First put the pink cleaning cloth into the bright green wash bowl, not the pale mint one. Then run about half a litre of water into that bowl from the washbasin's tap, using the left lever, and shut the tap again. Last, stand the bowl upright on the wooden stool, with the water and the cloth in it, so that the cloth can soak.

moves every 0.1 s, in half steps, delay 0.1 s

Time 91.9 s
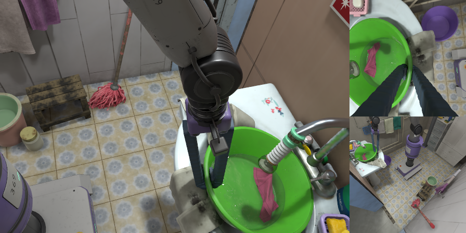C556 R536682319519598497402519494002e446495317

hold
hold
hold
hold
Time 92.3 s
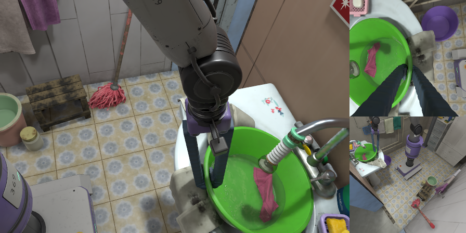C556 R537682319520598497402519494002e446495317

R498484498504504496500
R496470498506504494500
R494460496
R496460496502504496500
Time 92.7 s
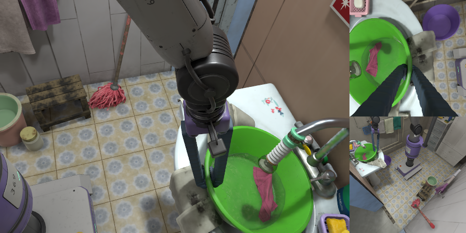C556 R536679319521598499402521495002e443494316

R494460494502504496500
R490458493502502500500
R486460491500500502500
R486466493498500502500
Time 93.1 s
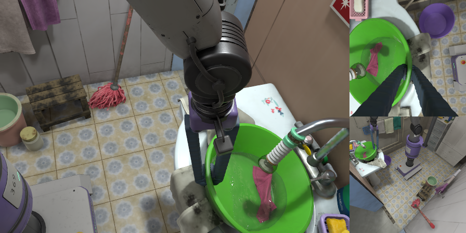C556 R534671318515599501401515497002e439491314

R484468493498502500500
R477466491500502502500
R475468488500502502500
R475470486500504502500
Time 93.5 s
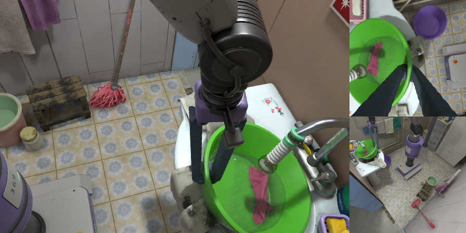C556 R531666317511599500401511497002e437490314

R475472490500502500500
R475474490500502498500
R472474492
R472472492500502494500
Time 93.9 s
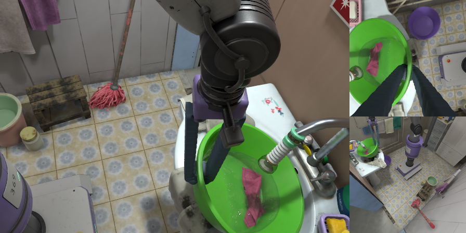C556 R526661314506600500400506499002e433489313

R472472492
R476476495500500492500
R486484497498500494500
hold
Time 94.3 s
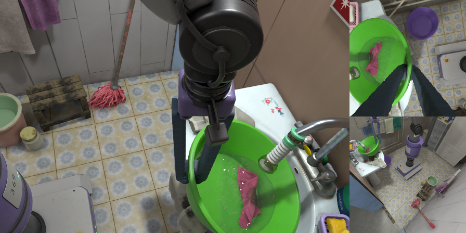C556 R521657313508600500400508500002e425486313

hold
hold
hold
R498494500500500492500
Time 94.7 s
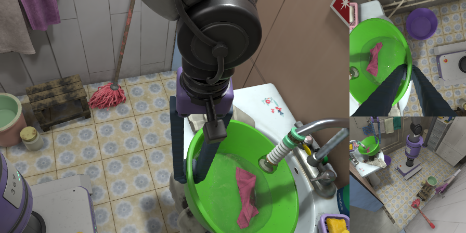C556 R520656313507600499400507500002e426486313

hold
hold
hold
hold
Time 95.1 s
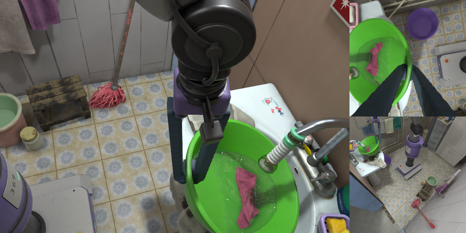C556 R520656313509600500400509500002e424485313

hold
hold
hold
R500492500
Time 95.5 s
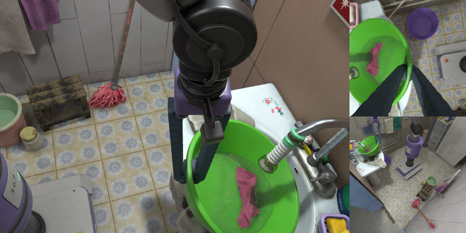C556 R520657313508600500400508500002e425486313

hold
hold
hold
hold
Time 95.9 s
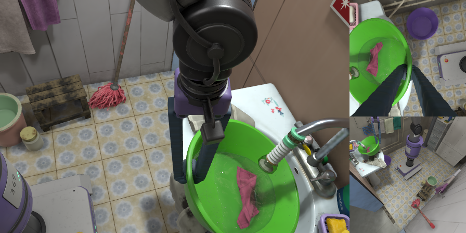C556 R520656313508600500400508500002e425486313

hold
hold
hold
hold
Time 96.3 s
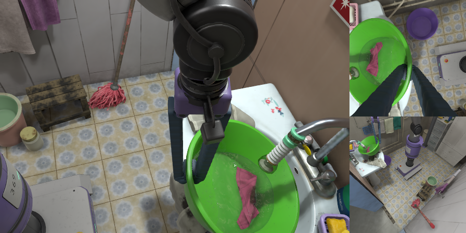C556 R520656313508600500400508500002e425485313

hold
hold
hold
hold
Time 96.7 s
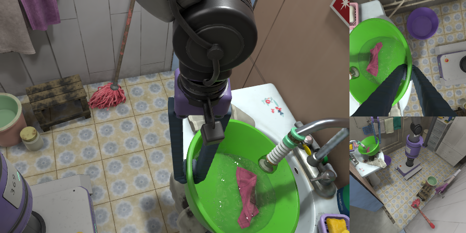C556 R520656312508600500400508500002e425486313

hold
hold
hold
hold
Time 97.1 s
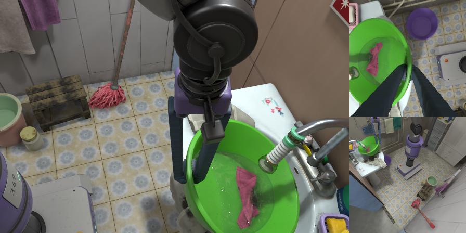C556 R520656313508600500400508500002e425486313

hold
hold
hold
hold
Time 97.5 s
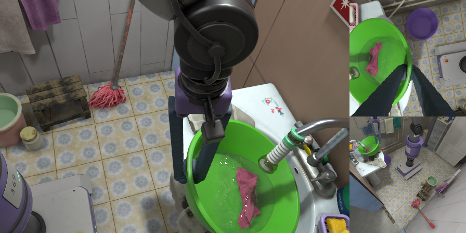C556 R520657313508600500400508500002e425485313

hold
hold
hold
hold
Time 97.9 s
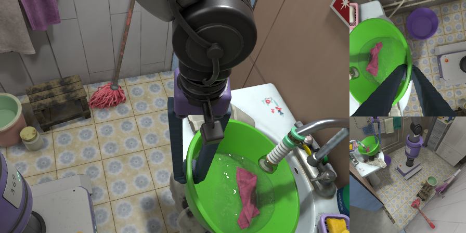C556 R520656313508600500400508500002e425485313

hold
hold
hold
hold
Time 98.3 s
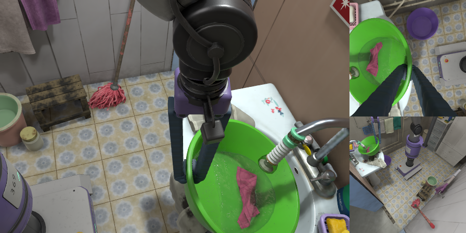C556 R520656313508600500400508500002e425485313

hold
hold
hold
hold
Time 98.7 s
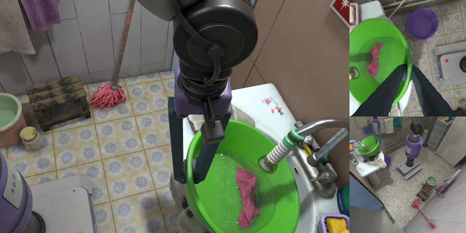C556 R520656313508600500400508500002e425486313

hold
hold
hold
hold
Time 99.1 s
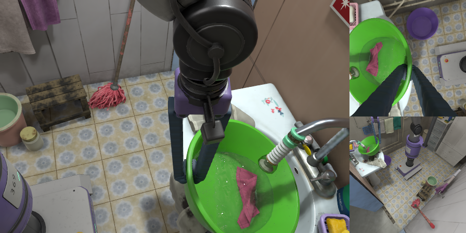C556 R520656313508600500400508500002e425486313

hold
hold
hold
hold
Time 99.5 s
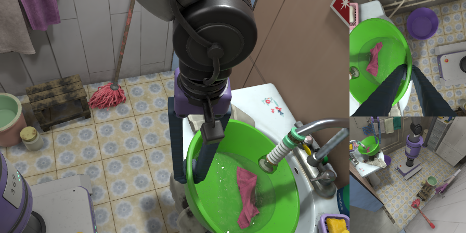C556 R520656313508600500400508500002e425485313

hold
hold
hold
hold
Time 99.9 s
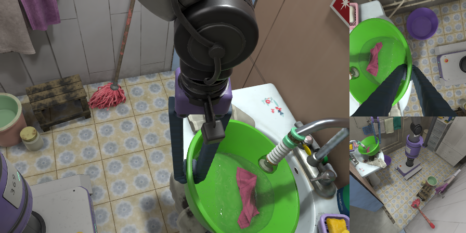C556 R520656313508600500400508500002e425486313

hold
hold
hold
hold
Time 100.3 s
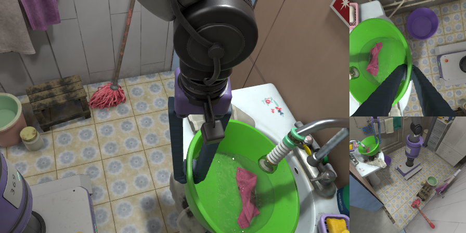C556 R520656313508600500400508500002e425486313

hold
hold
hold
hold
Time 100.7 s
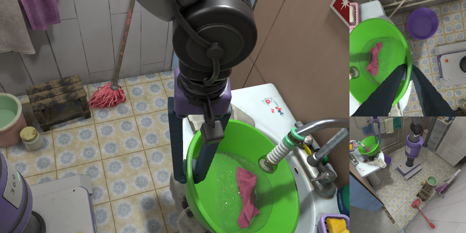C556 R520656313508600500400508500002e425485313

hold
hold
hold
hold
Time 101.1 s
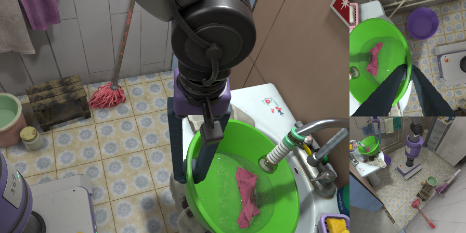C556 R520656313508600500400508500002e425485313

hold
hold
hold
hold
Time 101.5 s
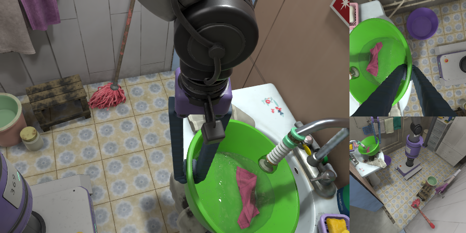C556 R520656313508600500400508500002e425486313

hold
hold
hold
hold
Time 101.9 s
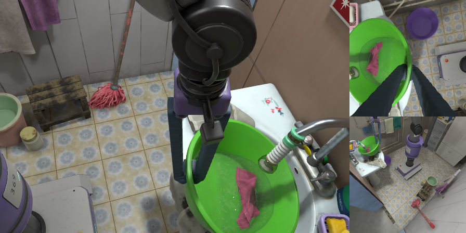C556 R520656313508600500400508500002e425485313

hold
hold
hold
hold
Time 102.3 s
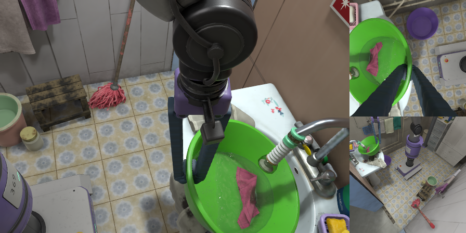C556 R520656313508600500400508500002e425486313

hold
hold
hold
hold
